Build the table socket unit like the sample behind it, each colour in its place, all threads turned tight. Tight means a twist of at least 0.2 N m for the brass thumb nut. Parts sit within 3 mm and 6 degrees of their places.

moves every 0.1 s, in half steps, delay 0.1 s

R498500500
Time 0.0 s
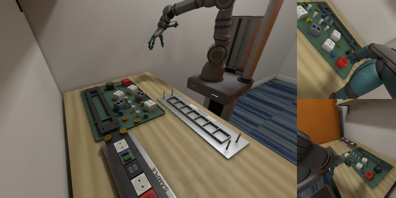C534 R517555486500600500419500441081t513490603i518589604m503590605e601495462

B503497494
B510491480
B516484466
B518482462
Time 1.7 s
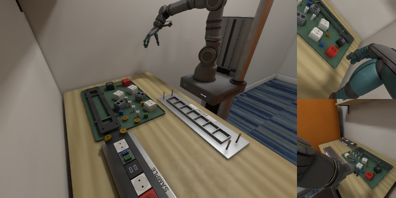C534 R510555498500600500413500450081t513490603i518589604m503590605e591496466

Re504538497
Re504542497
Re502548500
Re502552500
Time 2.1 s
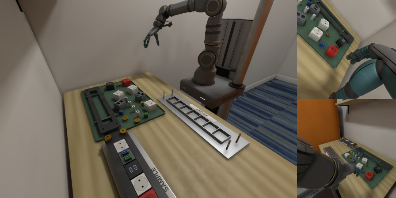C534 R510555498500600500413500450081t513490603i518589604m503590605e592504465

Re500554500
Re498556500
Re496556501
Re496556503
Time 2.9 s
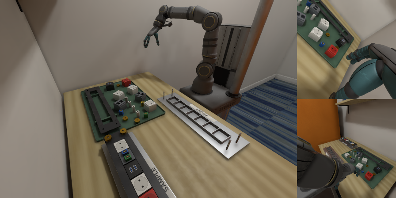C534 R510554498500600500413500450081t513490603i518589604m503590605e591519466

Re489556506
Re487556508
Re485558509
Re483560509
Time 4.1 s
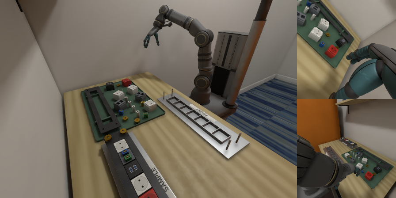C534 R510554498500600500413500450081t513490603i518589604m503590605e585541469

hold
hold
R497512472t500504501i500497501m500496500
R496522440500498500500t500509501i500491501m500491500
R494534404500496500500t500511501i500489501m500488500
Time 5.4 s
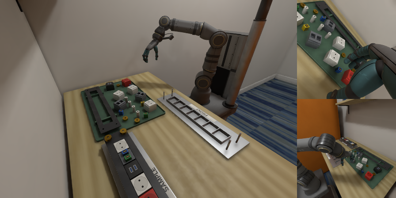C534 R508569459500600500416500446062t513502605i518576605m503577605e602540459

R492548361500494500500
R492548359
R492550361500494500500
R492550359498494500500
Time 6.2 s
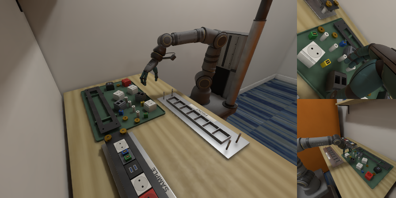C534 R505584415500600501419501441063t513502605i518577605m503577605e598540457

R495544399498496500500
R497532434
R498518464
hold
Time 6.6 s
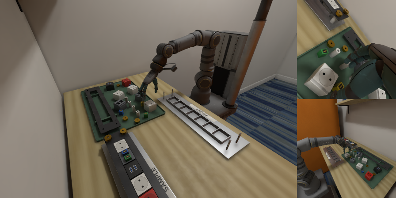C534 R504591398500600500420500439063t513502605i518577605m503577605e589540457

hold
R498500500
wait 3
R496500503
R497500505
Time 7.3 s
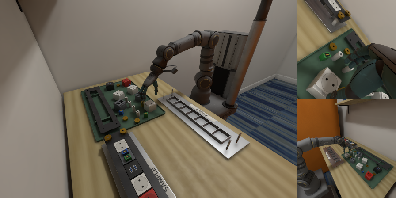C534 R504592396500600500421500439063t513502605i518577605m503577605e588540457

hold
hold
hold
hold
R500518500
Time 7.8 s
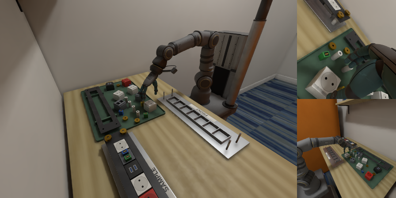C534 R504592396500600500421500439063t513502605i518577605m503577605e588540457

R500538500
R502554500
R500556500
R500550500
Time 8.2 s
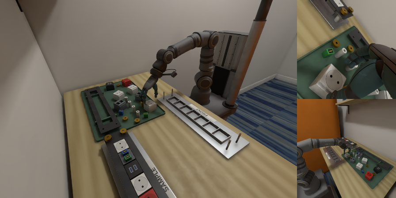C534 R504598396500600500421500439063t513502605i518577605m503577605e588540457

R500542500t500503500i500497500m500497500
R500530500t500505500i500494500m500495500
R498518500t500505500m500495500
R498510500t500505500i500494500m500495500
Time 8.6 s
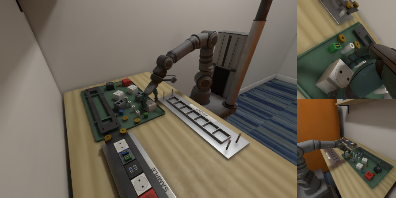C534 R504605396500600500421500439055t513505605i518572605m504573605e586541458

Rt500504500i500495500m500495500
Rt500504500i500495500m500495500
Rt500499500i500500501m500495500
Rt500509500i500495500m500498500
Rt501519498i500489499m500496499
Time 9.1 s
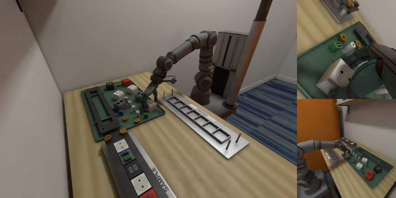C534 R504605396500600500421500439049t513508605i518568606m504569606e586541458

Rt502527495i500484497m500493498
hold
Rt502526495i499483497m500491498
Rm500490498
hold
R500500498
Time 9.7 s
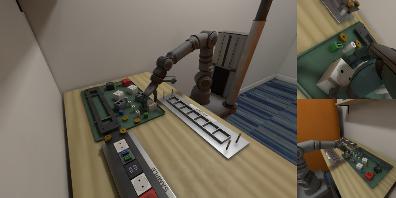C534 R504605396500600500421500439046t513509605i517568605m503569605e586541458

hold
hold
hold
R497472496
R496444489
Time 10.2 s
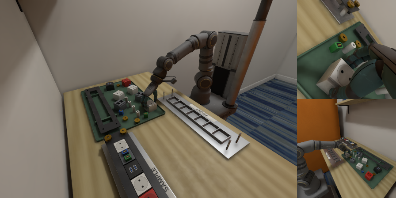C534 R504605396500600500421500439046t513509605i517568605m503569605e586541458

R508420466500502500500
R524414441500504500500
R547426417500506500500
R565444404
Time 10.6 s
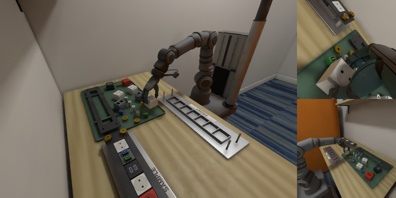C534 R506594390500600500420500440046t513509605i517568605m503569605e586541457

R582466397500506500500
R592480397
R599490400500506500500
R605494405t500525495
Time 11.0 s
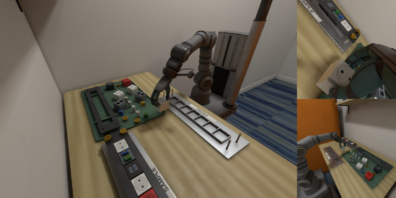C534 R519588374500600500418501442046t513509605i517568605m503569605e585541455

R611496412498504500500
R616498419498504500500
R621498426498506500500
R624498432e484512466
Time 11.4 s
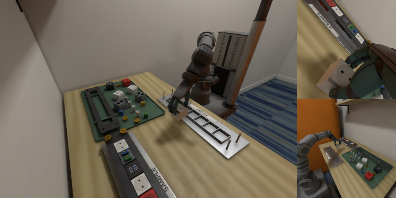C534 R537588360500600500417500444046t512509605i517568605m503569605e583542451

R628498440500506500500
R631500447500506500500
R634500455
R629504462500506500500
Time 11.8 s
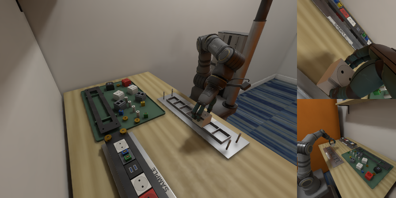C534 R557588350500600500415500447046t512509605i517568605m503569605e581544445

R605522474
R573538486
R540536495
hold
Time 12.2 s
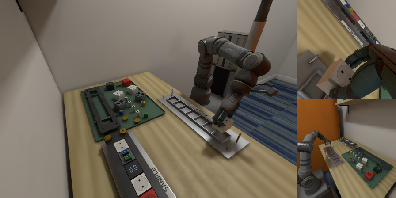C534 R574592345500600500414500449046t512509605i517568605m503569605e582546439

hold
hold
hold
Rt502526495
R498502502500502498500
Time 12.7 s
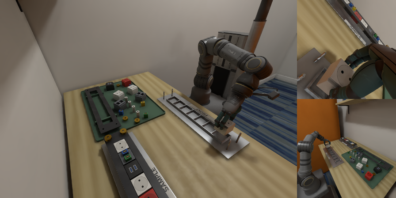C534 R575593345500600500414500449046t512509605i517568605m503569605e582546438

R496518503497504494500
R494534503496506489500
R492536503493504485500
R492530503493502485500
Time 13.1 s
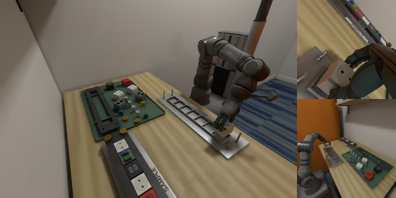C534 R574598345505600499413503451046t512509605i517568605m503569605e581546439

R494520503
R496514503
R494508503
R493504505
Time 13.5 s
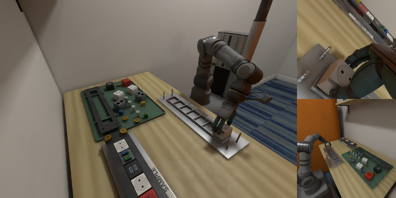C534 R574600346509600496413506451046t512509605i517568605m503569605e581545440

R490502504
R492500503500500502500
R496502501503500504500
R498504500503500508500
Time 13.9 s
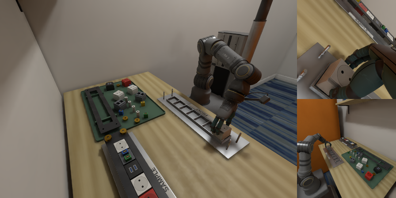C534 R573601346508600497413506451046t512509605i517568605m503568605e581545441

R500506500504500510500
R502506500504500510500
R502506500504500510500
R502506498
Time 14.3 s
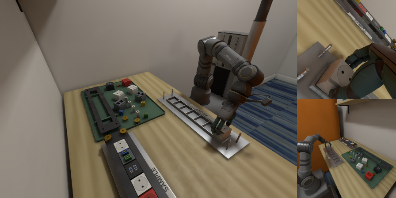C534 R574602346504600499413503451046t512509605i517568605m503568605e581546439

R502506498503500506500
hold
hold
Rt503526495m500491498
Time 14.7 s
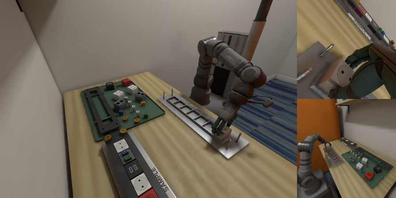C534 R574602346501600500413501451046t512509605i517568605m503568605e581546438

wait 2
R498502500t502513498i500492499m500496499
Rt499500500i500499500m501500500
Rt500499500i500501500m500501500
R500500502t500499500i500502500m500502500
R500498502t500499500i500502500m500502500
R500494502t500498500i500503500m500503500
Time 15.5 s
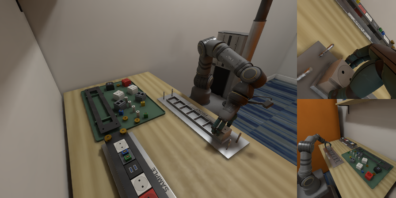C534 R574602346501600500413501451051t512506604i517570605m503570605e581546438

R498486500t500495500i500506500m500506500
R498478500t501496500i500505500m500505500
R498470502t501498500m500503500
R498468502t501504500i500497500m500497500
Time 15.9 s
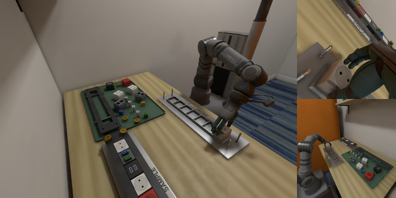C534 R574600346501600500413501451060t512502604i518575605m503575605e581546438

R496474499t500510500i500491500m500490500
R491484495t500513500i500488500m500488500
R491492495498498502500t500512500i500488500m500488500
Rt500511500i500488500m500488500
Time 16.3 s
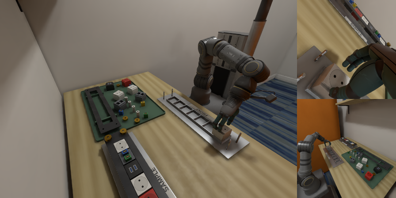C534 R574596345501600500413501451041t513512605i518566605m503566605e582546438

R496504501t500510500i500488500m500488500
R496510503500500500500t500510500i500494500m500495500
R498516502t500503500i500495500m500495500
R498522502t500504500
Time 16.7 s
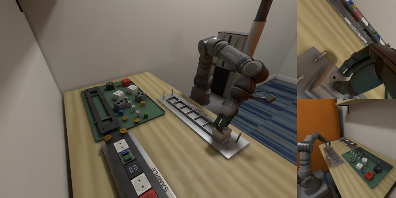C534 R573597345500600499413500450019t513523605i518554606m503554605e582546438

R496530501t500504499i500495499
R496536501t501520493i499487495m500493497
R496538501t503531486i499480491m501490496
R496536501t502524489i499486494m501493497
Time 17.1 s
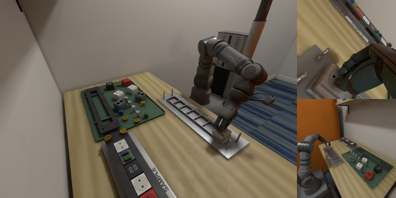C534 R573600345500600499413500450000t514537601i517543602m504546602e581546438

R498528500t501511495i500494497m500498499
R498524500t502505498i500498499m500502501
R498510500t502501500i501501501m500503502
R498496500t502498502i500503502m500504502
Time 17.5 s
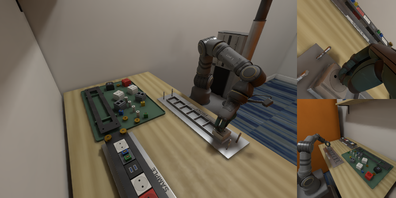C534 R573601345500600498413499450000t512538600i517543601m504544602e582546438

R502486502t501496503i500504503m500505503
R507480505t501495502i500504502
R512486508i500504501m500503501
R514500510t500493502i501505501m499503501e499496504
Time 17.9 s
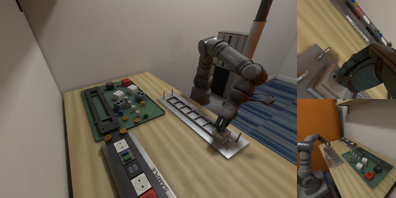C534 R574599346500600500413500450003t513533603i517547604m504549605e582546439

R510516509
R505524505
R500526502m500501500
R498530502t500497501
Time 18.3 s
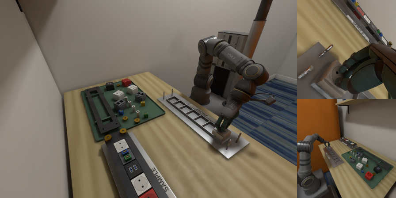C534 R576600346500600499413499450010t513529604i518551605m503551605e582545439

R498532500
R498532500i499501501
Rt500495502
hold
Rt500494502m501501501
hold
Rt501493502
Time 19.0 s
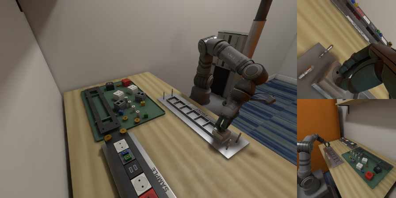C534 R576600346500600498413499450009t512530604i517551605m504552605e582545439

R498522500t501492502m500501501
R498514502
R498504502t501491502
R497492505t501488502i500505501m499504501
R488470512t501481501i500512500m499511500
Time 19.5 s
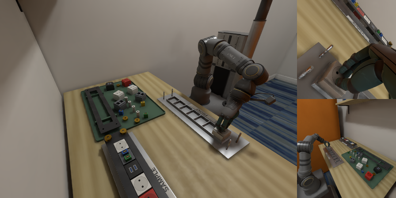C534 R576600346500600499413499450010t512529604i517551605m504551605e582546439

R476448524t500479500i500519500m499518500
R450444551500498500500t500486499i500518499m500518499
R428458577t499488499i500516500m500516500
R409476597500498500500i500509500
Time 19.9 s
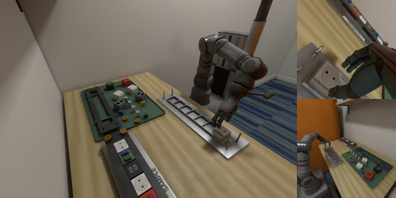C534 R571593351500600500414500450051t513507605i517571605m503570605e587542447

R401490606500498500500t500496500
R397496609500498500500
R395498609500498500500
R395498609500498500500
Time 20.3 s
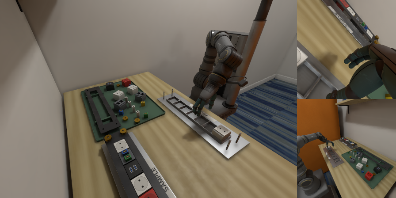C534 R558591365500600500414500448063t513501605i517577606m503577606e599540457

R395498611500498500500
R395498611500496500500
R395498611
R395500611
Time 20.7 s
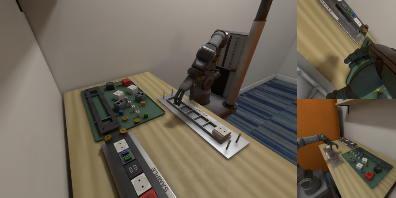C534 R542591383500600499415500447063t513501605i517577606m503577606e607541464

R397500611500498500500
R397502611
R395500609500496500500
R395500609
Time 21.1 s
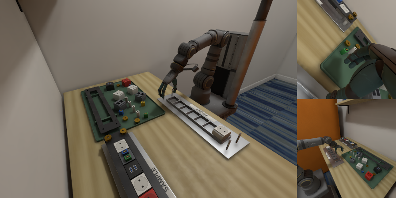C534 R526591400501600499416500446063t513501605i517577606m503577606e606541466

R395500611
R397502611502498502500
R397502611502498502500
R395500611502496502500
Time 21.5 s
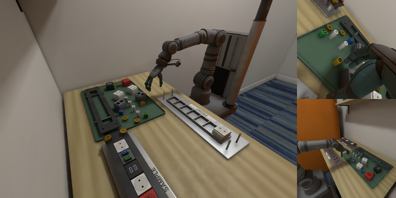C534 R507591420501600499417500445063t513501605i517577606m503577606e599540466

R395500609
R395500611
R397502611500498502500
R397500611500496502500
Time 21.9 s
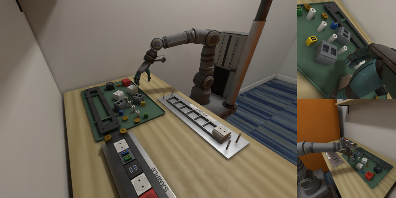C534 R493591435501600500418500443063t513501605i517577606m503577606e590540463

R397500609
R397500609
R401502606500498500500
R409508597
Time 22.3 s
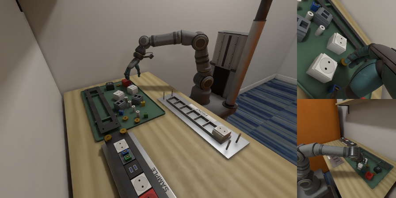C534 R475591454501600500419500442063t513501605i517577606m503577606e569545460

R424512580500498500500
R450512553500498502500
R473506529
hold
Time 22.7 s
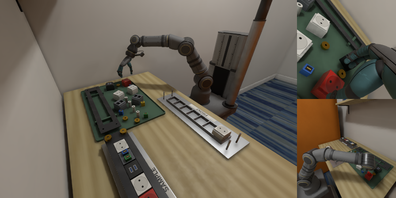C534 R464592466501600500419500441063t513501605i517577606m503577606e558551463

R496500503
hold
hold
R500518498
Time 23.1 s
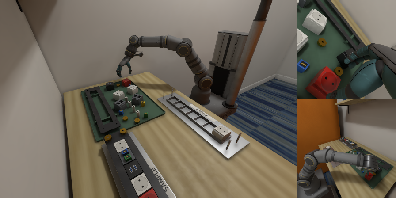C534 R463592467500600500419500441063t513501605i517577606m503577606e557552463

R502538498
R502552498
R502556498
R500550500
